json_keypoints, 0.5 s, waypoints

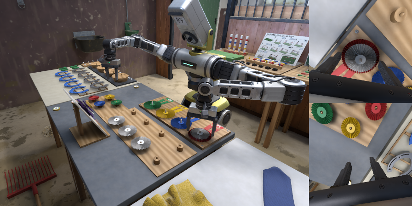R 401 -381 120, 0 0 -100, 64 -77 0, 48. L 307 283 43, 0 1 -100, 49 -87 -1, 98. Base. Camera 893 721 537, -54 -71 -45, -80 60 0
{"right": {"points": [400.5, -381.0, 240.4, 378.8, -354.4, 120.4, 422.4, -406.7, 120.3]}, "left": {"points": [306.9, 282.8, 162.7, 335.7, 232.4, 42.4, 277.5, 334.6, 43.0]}, "base": [0.0, 0.0, 0.000]}

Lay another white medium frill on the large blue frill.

{"right": {"points": [400.5, -381.0, 240.4, 378.7, -354.5, 120.4, 422.4, -406.8, 120.3]}, "left": {"points": [367.4, 258.9, 203.0, 398.7, 209.6, 82.8, 336.0, 309.1, 83.3]}}
